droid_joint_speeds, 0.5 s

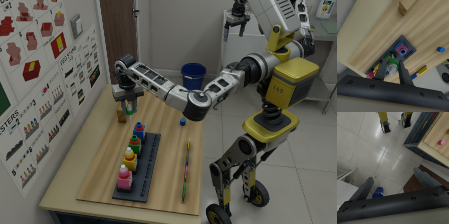R joints 132 32 -109 103 -55 87 -115, 389 -109 295, 0 0 -100, 0 100 0, 110. L joints 81 110 -67 86 92 -105 146, 213 636 222, 0 0 -100, -19 -98 0, 31. Torso joints 441. Base. Camera -541 986 899, 62 -45 -64, -57 -82 2

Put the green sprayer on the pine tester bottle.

[0.00, 0.00, 0.00, 0.00, 0.00, 0.00, 0.00, 0.00, -0.15, 0.28, -0.06, 0.03, 0.14, 0.17, 0.29, 0.81, 0.000, 0.000, 0.000, 0.000]
